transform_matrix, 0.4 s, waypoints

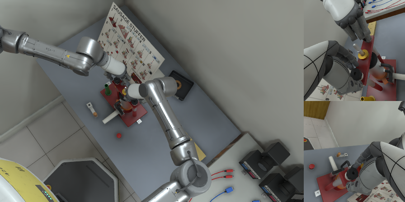R 585 13 259, 1 0 -100, -48 88 -1, 22, tips 14 24 134, 16 78 135, 7 47 80, -11 43 71. L 605 142 259, -2 1 -100, -47 88 2, 38, tips 14 -24 134, 26 -77 135, 7 -78 135, -11 -43 71. Base. Camera 324 -216 1340, 27 15 -95, 65 -76 7
right matrix: -0.878 -0.479 0.014 0.585 -0.479 0.878 0.001 0.013 -0.013 -0.006 -1.000 0.259; gripper: 0.022; thumb: 0.014 0.024 0.134; index: 0.016 0.078 0.135; middle: 0.007 0.047 0.080; ring: -0.011 0.043 0.071
left matrix: -0.882 -0.472 -0.020 0.605 -0.472 0.882 0.011 0.142 0.012 0.019 -1.000 0.259; gripper: 0.038; thumb: 0.014 -0.024 0.134; index: 0.026 -0.077 0.135; middle: 0.007 -0.078 0.135; ring: -0.011 -0.043 0.071
base: 0.000 0.000 0.000

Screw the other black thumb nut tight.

right matrix: -0.222 -0.975 0.001 0.584 -0.975 0.222 -0.002 0.014 0.001 -0.002 -1.000 0.261; gripper: 0.017; thumb: 0.015 0.029 0.134; index: 0.016 0.074 0.135
left matrix: -0.239 -0.971 -0.004 0.607 -0.971 0.239 0.005 0.144 -0.004 0.005 -1.000 0.259; gripper: 0.033; thumb: 0.015 -0.027 0.134; index: 0.026 -0.073 0.135; middle: 0.007 -0.074 0.135
